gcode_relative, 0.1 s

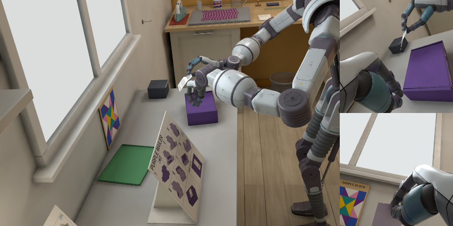R 689 -84 1020, 78 43 -46, 54 -7 84, 0, tips 22 55 152, 30 71 153, 6 66 153. L 634 202 992, 9 -11 -99, -63 76 -14, 0, tips 21 -49 153, 30 -64 155, 6 -63 154. Base. Camera 397 1988 1941, 18 -86 -48, -98 -15 -11

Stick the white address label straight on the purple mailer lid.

T1 G91 G1 X-17.7 Y19.3 Z1.2 A1.7 B-0.9 C0.2 S0.0
